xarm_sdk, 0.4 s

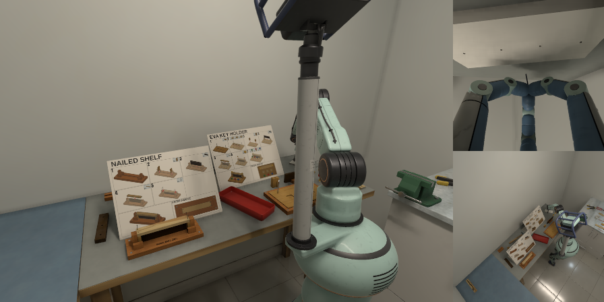R 571 -426 38, 26 -60 -75, 92 -7 38, 0, tips 0 -7 133, 7 4 133, -7 4 133. Base. Camera -523 680 634, 84 -41 -35, -44 -90 0
arm.set_servo_cartesian([570.7, -425.5, 38.4, 153.3, 32.5, 70.3])
arm.set_gripper_position(0)
arm.move_thumb(0.0, -7.3, 133.4)
arm.move_index(6.8, 3.9, 133.5)
arm.move_middle(-6.9, 3.9, 133.5)
base.move(0.0, 0.0, 0.0)

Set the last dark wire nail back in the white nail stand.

arm.set_servo_cartesian([571.2, -423.0, 32.9, 150.5, 35.0, 69.2])
arm.set_gripper_position(2)
arm.move_thumb(0.0, -3.1, 130.1)
arm.move_index(1.0, 0.4, 129.3)
arm.move_middle(-1.0, 0.4, 129.3)
base.move(0.0, -0.1, 0.0)
